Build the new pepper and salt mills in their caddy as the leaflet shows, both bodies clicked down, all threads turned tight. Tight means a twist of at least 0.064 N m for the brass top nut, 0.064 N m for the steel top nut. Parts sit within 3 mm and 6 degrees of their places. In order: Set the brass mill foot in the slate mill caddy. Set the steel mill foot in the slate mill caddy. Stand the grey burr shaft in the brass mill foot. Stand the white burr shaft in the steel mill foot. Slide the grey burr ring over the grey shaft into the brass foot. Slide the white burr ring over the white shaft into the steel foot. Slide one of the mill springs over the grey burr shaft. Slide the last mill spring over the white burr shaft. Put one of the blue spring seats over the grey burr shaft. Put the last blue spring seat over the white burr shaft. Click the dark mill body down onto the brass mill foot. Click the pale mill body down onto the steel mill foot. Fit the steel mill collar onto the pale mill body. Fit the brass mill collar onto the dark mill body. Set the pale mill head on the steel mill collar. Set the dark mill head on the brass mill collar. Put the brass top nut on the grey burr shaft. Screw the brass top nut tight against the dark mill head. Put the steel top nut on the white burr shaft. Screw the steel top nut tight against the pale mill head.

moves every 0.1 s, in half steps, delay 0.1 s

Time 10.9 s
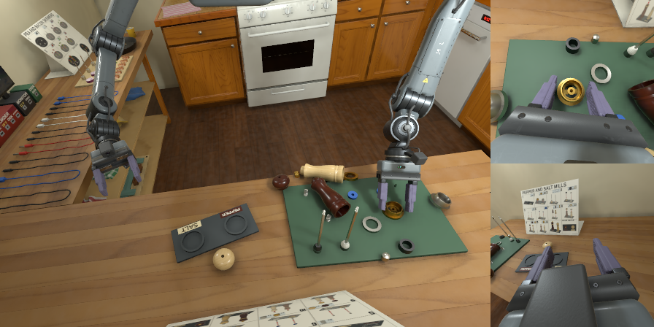C545 R406623364545517412411500455078e370581496 L585662356487571431402500518057e618545430

L500500500500500500460
L500500500500500500490
L500500500498500499490
L500500500498500499490
hold
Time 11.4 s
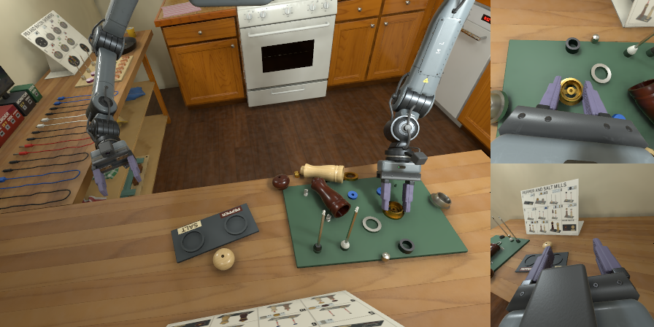C545 R406623364545517412411500455078e370581496 L585661356487571430402500519042e618545430

hold
hold
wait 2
L500484500
L497466500
L488452498500502500500
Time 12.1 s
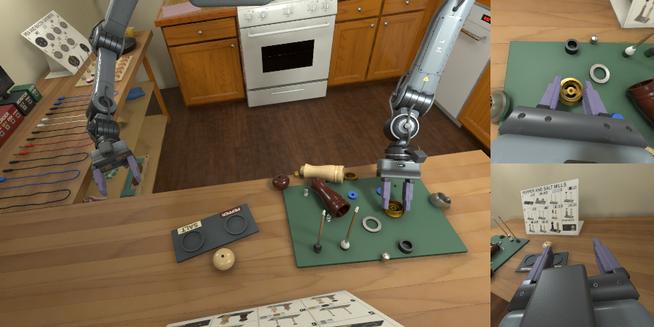C545 R406623364545517412411500455078e370581496 L585659356487570430402500519042e619544430

L472448500500504500500
L443446503500510500500
L417444505500516500500
L397450507500518500500
L386460508500520500500
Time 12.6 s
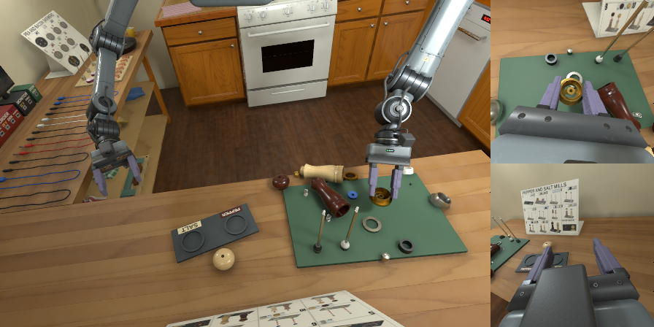C545 R406623364545517412411500455078e370581496 L570645357481571432404501527042e622535431

L378472507500522503500
L376480508500522503500
L376488510500522500500e474538469
L375494512500522500500
L374500509500522500500
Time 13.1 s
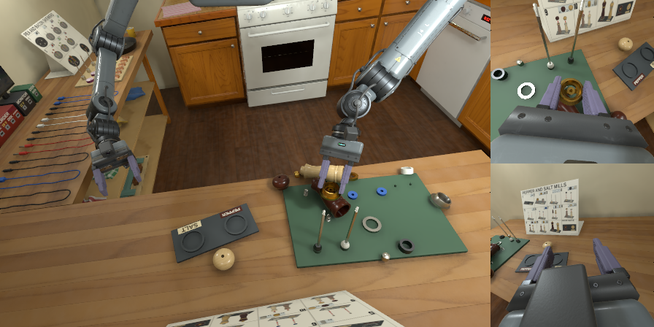C545 R406623364545517412411500455078e370581496 L533639360466571438413500548042e616544424

L376506510500522500500
L376512510500524500500
L379518510500524500500
L382530510500522500500
L387540509500520500500e425558465
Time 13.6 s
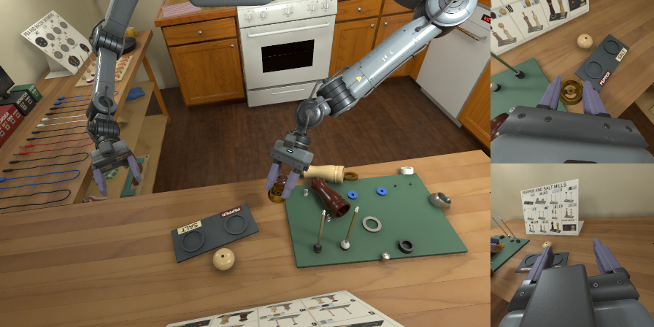C545 R406623364545517412411500455078e370581496 L499643363453571447425501566042e600561415

L399546511502518501500e426552471
L416548509500514500500e432546479
L441542506500510500500
L466530504500506500500
L489514501
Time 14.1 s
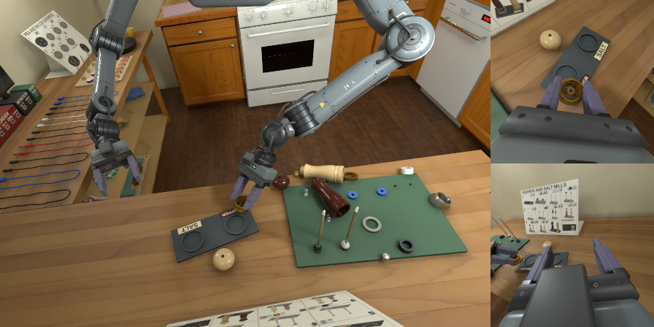C545 R406623364545517412411500455078e370581496 L478655365447571453434500575042e584572410

hold
hold
hold
L500500500
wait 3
L494500488
L489500476
